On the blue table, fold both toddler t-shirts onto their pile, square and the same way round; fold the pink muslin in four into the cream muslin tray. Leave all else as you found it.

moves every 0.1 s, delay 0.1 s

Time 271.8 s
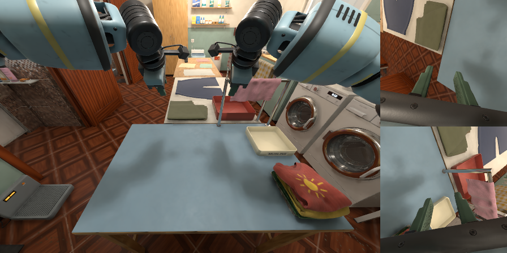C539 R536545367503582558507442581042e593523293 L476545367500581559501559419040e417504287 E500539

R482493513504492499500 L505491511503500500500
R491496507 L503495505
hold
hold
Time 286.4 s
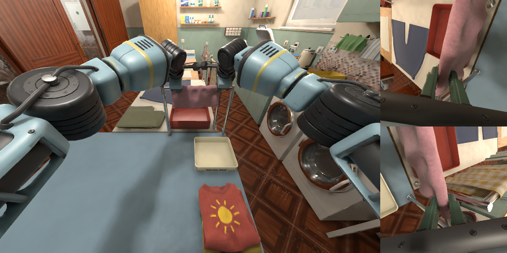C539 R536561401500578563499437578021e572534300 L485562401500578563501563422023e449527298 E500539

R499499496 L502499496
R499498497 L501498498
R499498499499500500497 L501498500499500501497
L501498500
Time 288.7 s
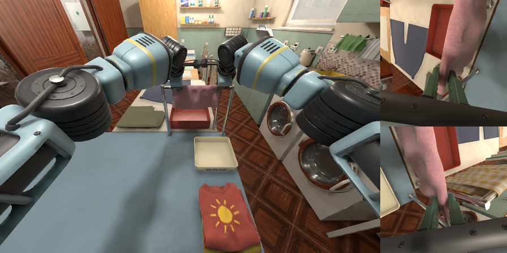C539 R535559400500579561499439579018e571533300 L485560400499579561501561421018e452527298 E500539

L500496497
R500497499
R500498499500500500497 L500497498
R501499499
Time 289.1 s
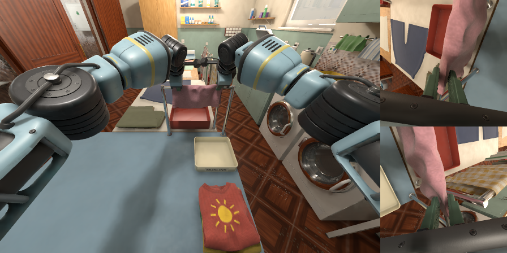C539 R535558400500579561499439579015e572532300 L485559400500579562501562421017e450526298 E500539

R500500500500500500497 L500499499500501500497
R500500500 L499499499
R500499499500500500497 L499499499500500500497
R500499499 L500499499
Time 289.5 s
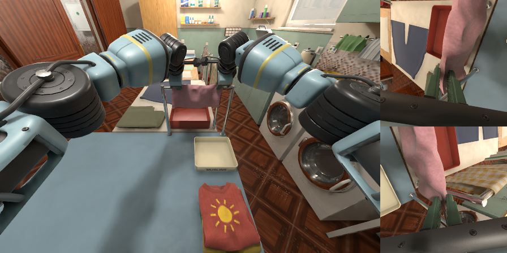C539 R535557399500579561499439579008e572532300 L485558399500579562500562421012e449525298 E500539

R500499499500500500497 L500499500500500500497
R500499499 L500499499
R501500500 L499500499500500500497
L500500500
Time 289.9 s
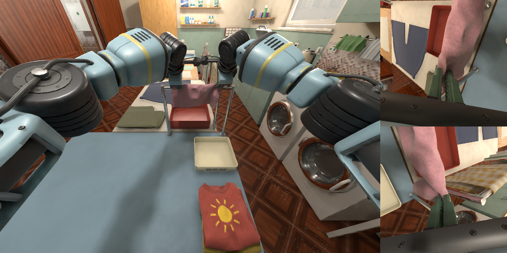C539 R535557399500579562499438579003e573532300 L485557398500579562500562421002e448524298 E500539

L500502501500500500497
R500500500
hold
L500501501499500500507
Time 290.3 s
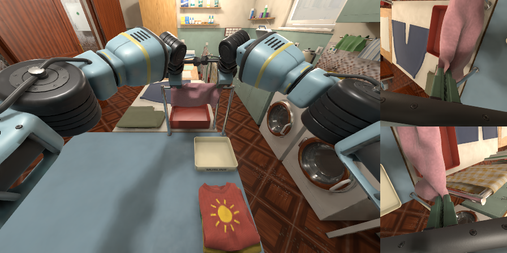C539 R535557398500579562499438579003e573532300 L485557398500578562500562422002e448524298 E500539

hold
L501501501500500500500
hold
hold
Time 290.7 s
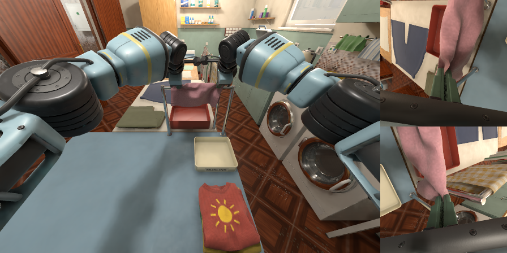C539 R535557398500579562499438579003e573532300 L485557398500579562500562421002e448525298 E500539

hold
hold
hold
hold
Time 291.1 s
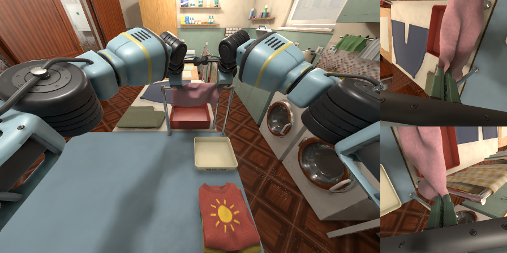C539 R535557398500579562499438579003e573532300 L485557398500579562500562421002e448525298 E500539

R500498501 L500498500500500500490
R500495500 L500495500
R500491499 L499490499
R501489497 L500487497
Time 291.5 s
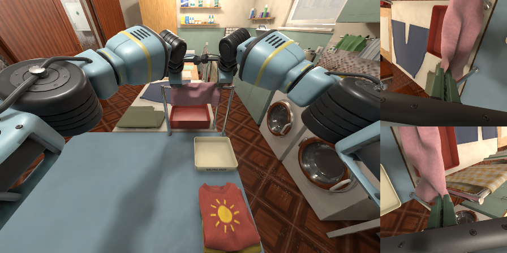C539 R535555398500579561499439579002e572531300 L485555398500579561500561421002e448524297 E500539

R501487496 L499486496
R501488495e503489498 L500487495
R500488494e505491497 L500487494
R500486493e505493498 L500486493e495489497
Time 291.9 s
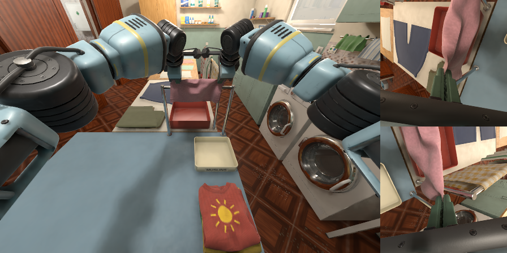C539 R536549396500579562499438579002e574527299 L485549396500579562500562421002e447520296 E500539

R500485492e504493498 L499485492e495487497
R500483491499500500500 L499482491499500500500
R500485488 L499485488498500500500
R500483486499500500500 L500483486498500500500
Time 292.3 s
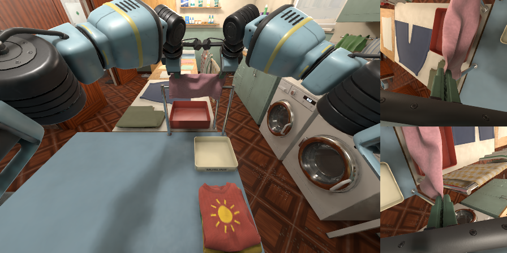C539 R536542392500579561500439579002e576523297 L485542391500579561500561421002e445515295 E500539

R501485483498500500500 L500485483
R501488482498500500500 L500488481498500500500
R499494480498500500500 L499495479497500500500
R498499477497500500500 L497499477497500500500
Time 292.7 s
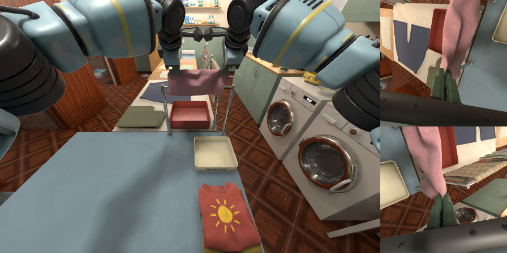C539 R536537384499581559500441581002e580521296 L485537384500581558500558419002e439510293 E500539

R495503474496500500500 L494503475497500500500e476488493
R493504472496500500500e512496496 L492503472497500500500
R490505472496500500500 L490505472496500500500
R489505474497500500500 L488506474496500500500
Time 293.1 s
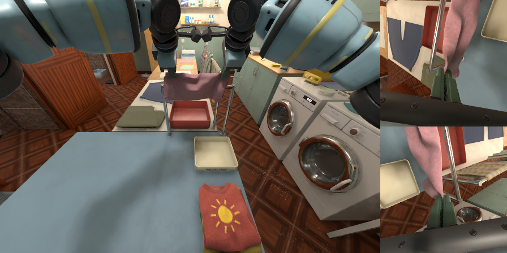C539 R533538372499584555500445584002e586520294 L482538372500583555500555417002e427505289 E500539

R487509478497500500500 L486509478496500500500
R485511481497500500500 L484511481497500500500
R480514482497500500500 L480514482497500500500
R475518483497500500500 L475517483497500500500
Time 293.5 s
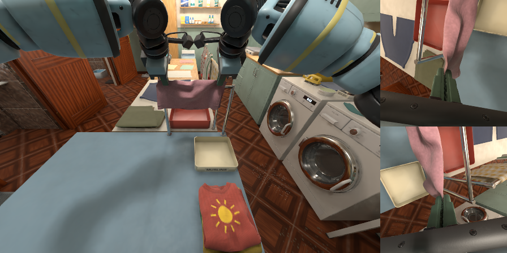C539 R527542364499586552500448586002e587521294 L476542364500585552501552415002e419504287 E500539

R472521484497500500500 L472521484497500500500e469504491
R470524485497500499500 L470524485497500500500e469506490
R470525486497500500500 L469525486497500500500e469509490
R469528486497500500500 L468527487497500500500e469512490
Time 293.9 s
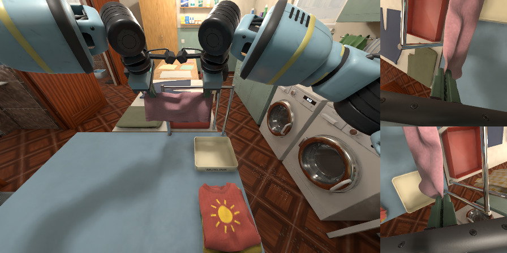C539 R513553357500588547500453588002e580524297 L462553356500588548501548412002e403508283 E500539

R470526487498500500500 L470526488497500500500
R471527488498500500500 L471528489497500500500
R473526490498500500500 L473526490497500500500
R476525491497500500500 L476524491497500500500
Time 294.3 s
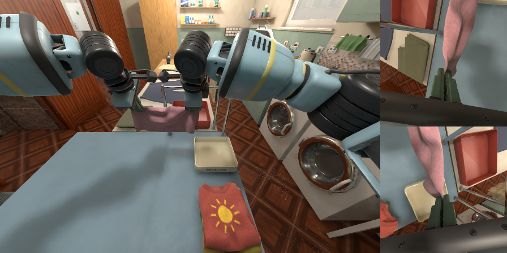C539 R501564352500589545500455589002e571529300 L450564351500590545501545410002e391514278 E500539

R478525491 L478524491
R480524491498500500500e485508502 L480525492498500501500
R481524491497499500500 L480524492497500500500e486508491
R481524492 L481524492497500500500
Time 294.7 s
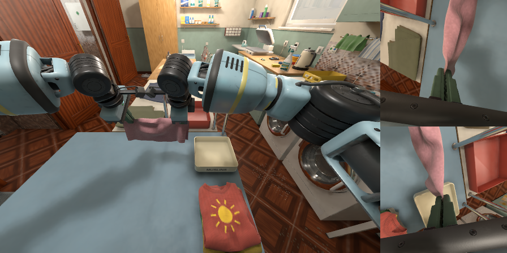C539 R493574348500591542500458591002e566532300 L442574348499591542500542409002e385518276 E500539

R481525493498500500500 L482524493497500500500
R483526493497500500500 L482526494497500500500
R483525494497500500500 L483525494498500500500
R484525494498500500500 L484526494498500500500
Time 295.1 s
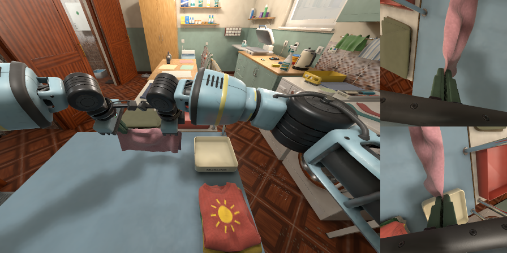C539 R484586345500593538499462593002e557539301 L433586345500592538500538408002e378524272 E500539

R485525495498500501500 L484526495497500500500
R486525496498500501500 L486525496
R489521497498500500500 L489520498498500500500
R492515498 L492515499e498504499
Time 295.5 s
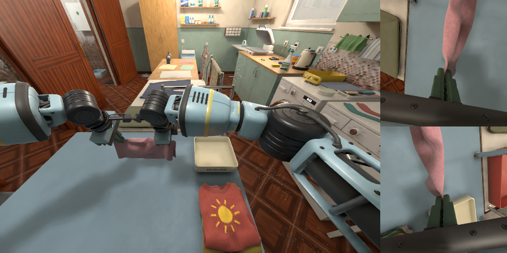C539 R479595343500594535499465594002e553544301 L428595343500594535501535406002e376529270 E500539

R496508499499500500500 L496508500
hold
hold
hold
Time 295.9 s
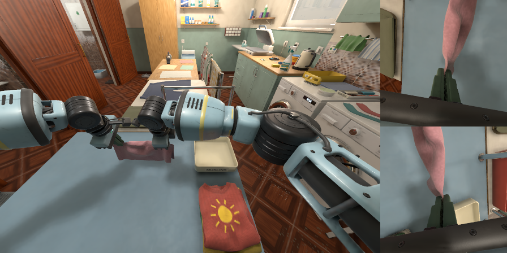C539 R477599343500594534499466594002e550547300 L426599343500594534501534406002e375530270 E500539

hold
hold
hold
R501499500
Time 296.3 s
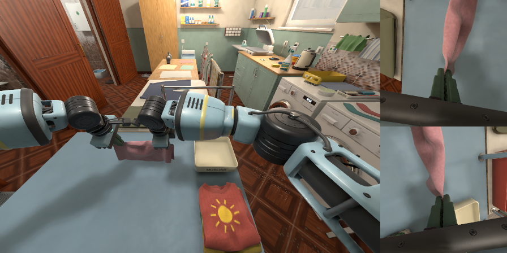C539 R477599343500594534499466594002e550547300 L426599343500594535501535406002e375530270 E500539

hold
hold
hold
hold
R500506500501500500500 L500506500501500500500
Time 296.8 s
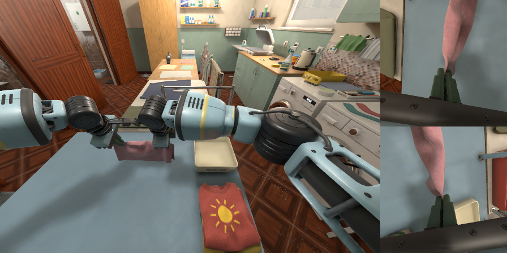C539 R477598343500594534499466594002e550547301 L426599343500594535501535406002e375530270 E500539

R501513500502500500500 L499513500502500500500
R501520499504500500500 L499519500503500500500
R501522499505500500500 L499521500504500500500
R501521497505500500500e503507501 L499521498505500500500
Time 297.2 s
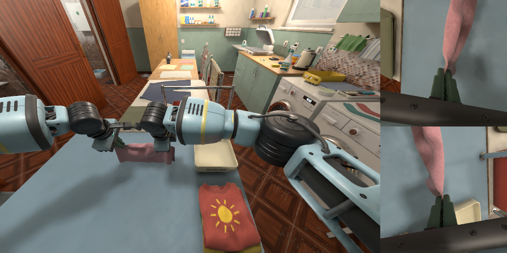C539 R478605343500592538499462592002e551550301 L426604343500593538501538407002e374534270 E500539

R501518496505500500500 L499519497505500500500e496507497
R501514493505500500500 L500515493505500499500
R500512490505500500500 L500512490506501499500
R500514486505500500500 L500515485505500500500
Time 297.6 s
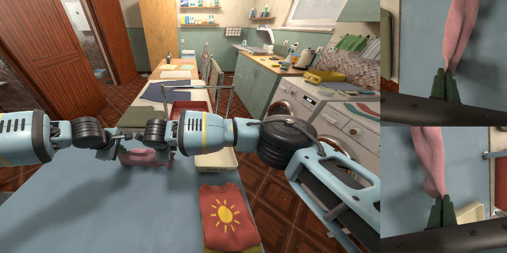C539 R478611341500590544499456590002e552552301 L426611342500590544501544410002e373536269 E500539

R500514484506500500500 L500513483506500500500
R501513482507500500500 L500513481506500500500
R501513480506500500500 L500513479506500500500
R500512481506500500500 L500512481506500500500
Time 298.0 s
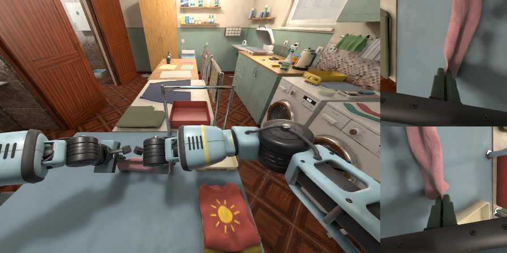C539 R478617333500585553499447585002e553556300 L425618334500585553500553415002e368542263 E500539

R500513483505500500500 L500512483505500499500
R500513484505500500500 L500513484505500499500
R500512486505500500500 L501513485505500500500
R500512487505500500500 L501512487505500500500
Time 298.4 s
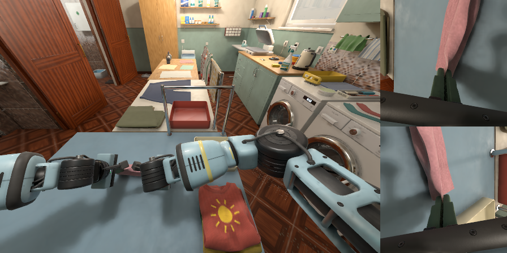C539 R478622327500581559499441581002e552558300 L426622327500581559501559419002e366546259 E500539

R500512487504500500500 L500511488505500500500
R500511488504500500500 L500511489504500500500
R500510489504500500500 L500511489504500500500
R500511490504500500500 L500511490503500500500
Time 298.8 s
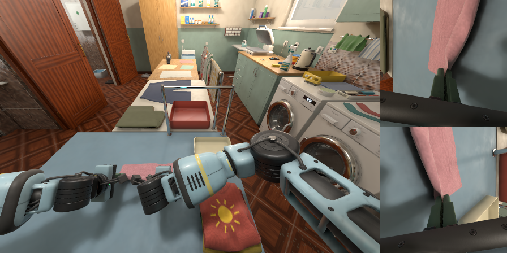C539 R478628321499576565499435576002e550563299 L426628322500576565500565424002e364552256 E500539

R500510491503500500500e494505498 L500510491503500500500
R500508493502500500500e494503499 L500508493503500500500
R500505496502500500500 L500506495
R500503498
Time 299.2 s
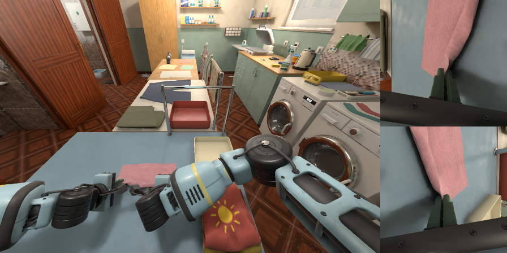C539 R478631317499574568499432574002e548565298 L426632318499573568500568427002e364554255 E500539

hold
hold
R500501498 L500502497
R500502495500500500506 L500502495500500500510
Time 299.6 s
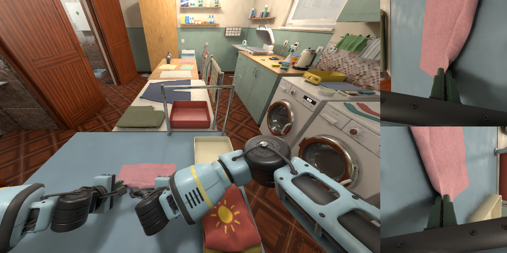C539 R478632316499573568499432573002e548565298 L426632317499573568500568427002e364555255 E500539

R500502494499500500500 L500502494499500500507
R500501495498500500513 L500501495498500500515
R500500497496500500500 L500500497496500500500
R500500498494500500503 L500499498495500500506
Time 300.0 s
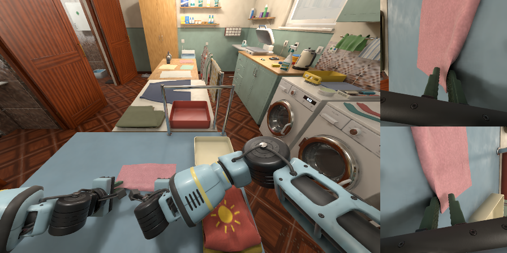C539 R478632314499575566499434575020e548565298 L426633315500575566500566425019e363554254 E500539

R500500497492500500500 L500500497492500500500
R501501496489500500500 L499501496489500500500
R500501494487500500500 L499502495487500500500
R500502492486500500500 L500502493486500500500
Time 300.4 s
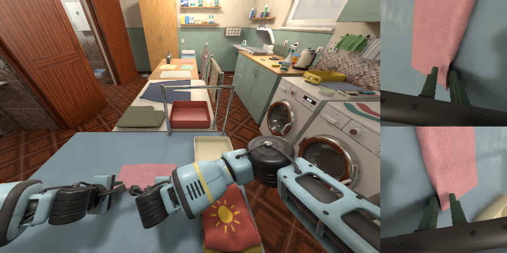C539 R478633313499584554499446584022e551565298 L425633313500584554501554416022e364551255 E500539

R500503491486500500500 L500502491486500501500
R500503490485500500500 L500503491486500501500
R500502489486500500500e503500500 L500503490487500500500
R500502489488500500500 L499502489487500500500
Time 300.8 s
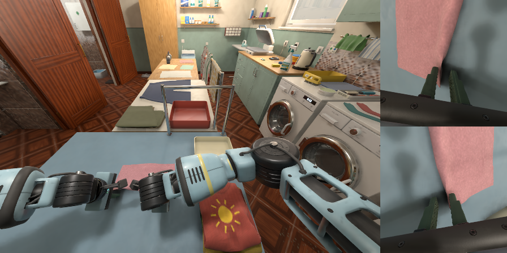C539 R478634308500594535499465594022e553566298 L426634309500593535501535407022e365548258 E500539

R500502488488500500500 L499502487488500500500
R501503488488500499500 L500502488488500500500
R500501491489500500500 L500501491489500500500
R500499494490500500500 L500500494490500500500
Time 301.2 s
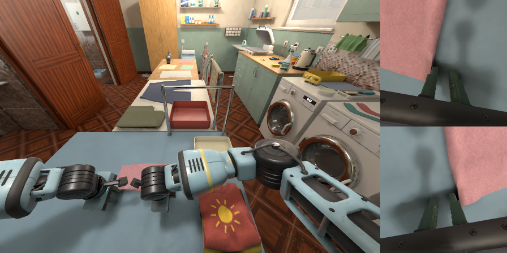C539 R478635304500598518499482598022e554568298 L426635304500598519501519402022e366547260 E500539

R500494497493500500500 L499494496493500501500
R500487498495500500500 L500487499495500501500
R500479498497500500500 L500480499496500500500
R500475499497500500500 L500476499497500500500
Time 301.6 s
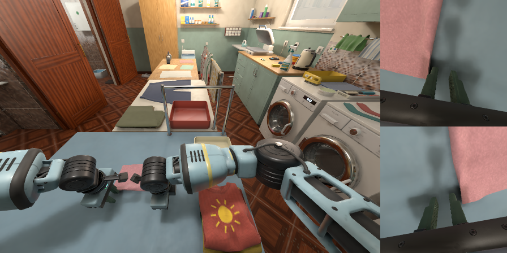C539 R478629303500599510499490599022e555567299 L426630303500600510501510400022e366544260 E500539

R500477500497500500500 L499477500498500500500
R500483500 L499482500498500500500
R501490500 L500490500
R500497500
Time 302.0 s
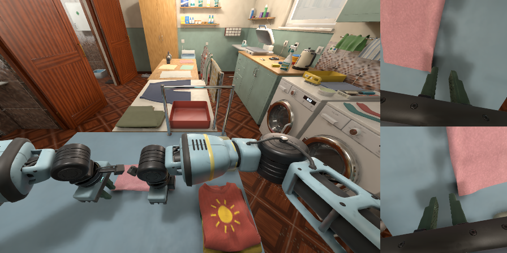C539 R478622303500600507499493600022e555563299 L426622303500600507501507400022e366542259 E500539

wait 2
R500500500
hold
R502497500499502500503 L499499501500498500503
R504492500499505501500e505493502 L498498503499494500500e501496502
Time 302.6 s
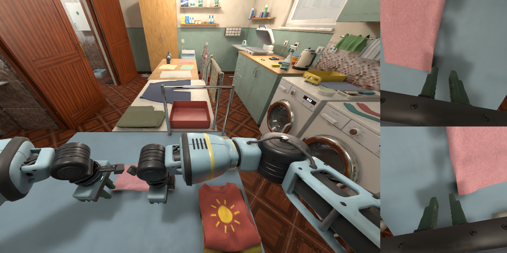C539 R478622303500600507500493600023e555563299 L426622303500600507501507400022e366542259 E500539

R508484501500510501500 L498497505499489500500
R512478501500514502500 L497496506499485500500
R515475502499516503500 L497495507498482499500
R516475503499517503500 L496495508498480499500
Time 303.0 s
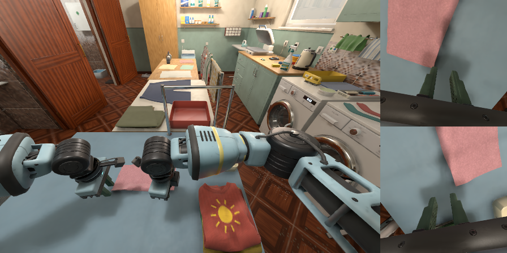C539 R483613303498600507519494598025e561559301 L424620306499600505522505403025e366541260 E500539

R517477503499517503503 L497496509499480499500
R518478503499517503500 L497497509499481499500
R520480503499517503500 L497498508498481499503e504496505
R521481503499517503500 L497498509498481500500
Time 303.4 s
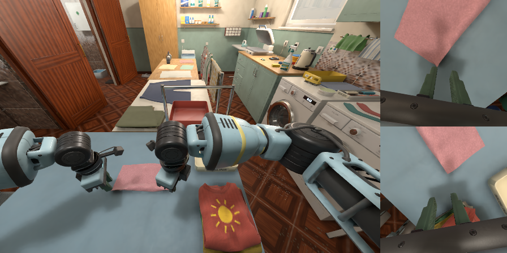C539 R490604304495600506541497591028e568557301 L423619309500600503546503411025e367541261 E500539

R521483503499517503500 L498499509498481500500
R521487504499517502500 L498501508498481499500
R522487504500516502503 L498499509499482499500
R524488504502516502500 L498500509500483500500
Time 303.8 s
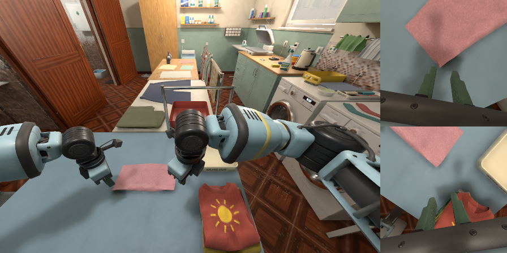C539 R500597306492599507565500576030e580555300 L422619314500600500572500430028e369541264 E500539

R526489505503516501503 L499501509500484500500
R527490506503516501500 L499502509500484500500
R527491506502516501500 L499503509500484500500e504498506
R529491506502516501500e526494492 L499504509500484500500
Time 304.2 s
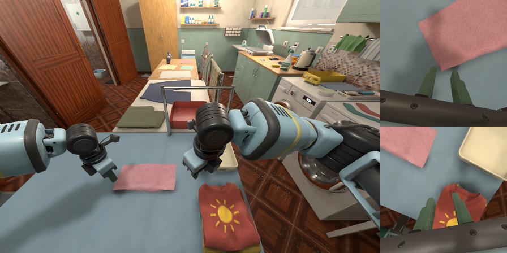C539 R512593308492599513581499558033e591553297 L421620317500600500586500450028e370540266 E500539

R531491507502516501503 L499504509500484500500
R532491508503516501500 L499504510500484500500
R533494508503516501500 L499507510500485500500
R534494508503515501500 L499507511501485500500
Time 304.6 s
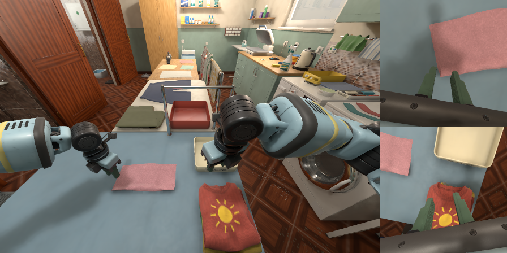C539 R525589311494598519593499537036e603551292 L421621321500600500596500471028e372541269 E500539

R535495509502515501503 L499508510500484500500
R536497509502516501500 L499508509500484499500
R533498509502515501500 L500508509500486499500
R526499507502511501500 L500507507500489500500
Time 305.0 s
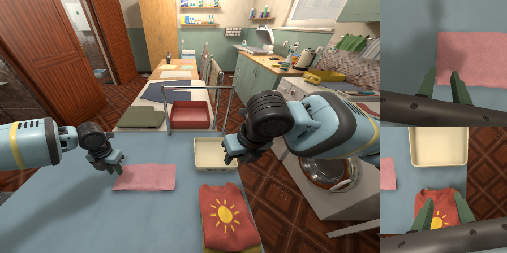C539 R540587315497597523599500515039e615551284 L420625325500600500600500494028e374543271 E500539

R517499504501507500500 L500504504500493500500
R507500501
R501500500
hold
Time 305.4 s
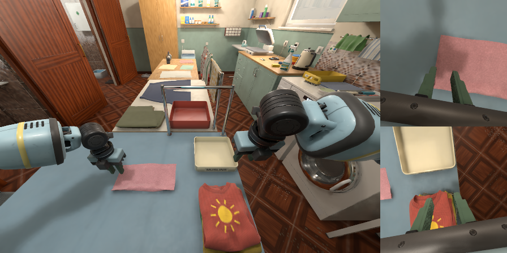C539 R545587316498597524600500509039e618551282 L421626326500600500600500500028e375543272 E500539

L500500501
hold
hold
L501505500500500500503
